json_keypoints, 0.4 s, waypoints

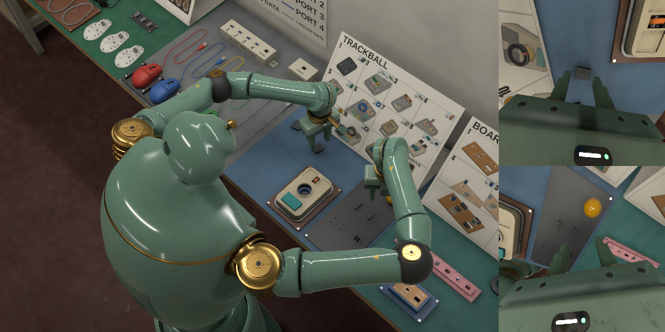R 518 -239 117, 1 -1 -100, 66 -75 1, 48. L 558 38 52, -1 -1 -100, -97 23 1, 42. Base. Camera -178 -669 1551, 30 45 -84, 74 -67 -9
{"right": {"points": [516.6, -238.7, 236.9, 495.2, -213.8, 116.5, 540.0, -265.0, 117.2]}, "left": {"points": [559.9, 39.8, 171.9, 528.4, 45.1, 52.2, 588.6, 31.0, 51.7]}, "base": [0.0, 0.0, 0.000]}

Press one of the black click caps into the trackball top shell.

{"right": {"points": [516.3, -238.7, 237.0, 495.0, -213.8, 116.6, 539.8, -265.0, 117.3]}, "left": {"points": [556.7, 43.0, 138.9, 526.0, 48.1, 18.9, 586.2, 34.0, 18.8]}}
